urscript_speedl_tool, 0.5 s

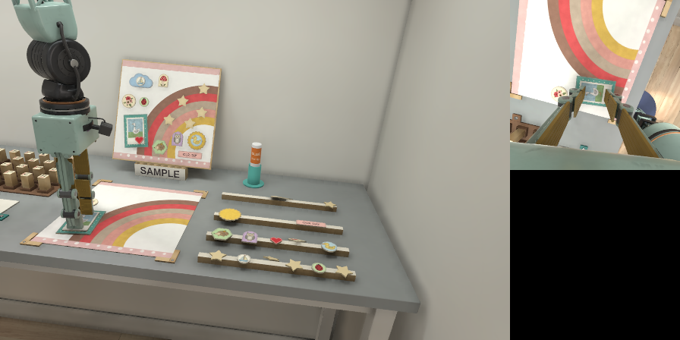R -372 432 694, 0 100 0, 6 0 -100, 52. Camera 464, 3 39 92, 100 -8 0

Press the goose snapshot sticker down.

speedl(in_tool([0.015, -0.002, -0.065, 0.00, 0.00, -0.02]), a=5)
rq_move(181)
